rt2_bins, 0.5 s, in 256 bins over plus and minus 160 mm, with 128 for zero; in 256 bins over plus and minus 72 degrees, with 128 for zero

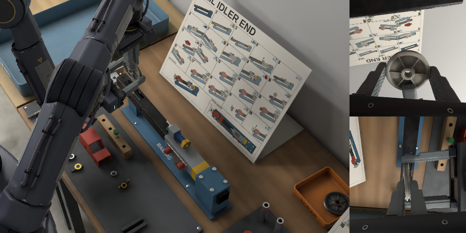R 526 83 202, 0 0 -100, -98 -18 0, 8. L 520 83 171, 98 18 0, -17 96 21, 64. Base. Camera 54 -800 1206, 36 52 -78, 82 -57 0

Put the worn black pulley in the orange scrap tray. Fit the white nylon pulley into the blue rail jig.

0 128 128 128 128 128 128 255 127 128 128 128 128 128 62 128 128 128
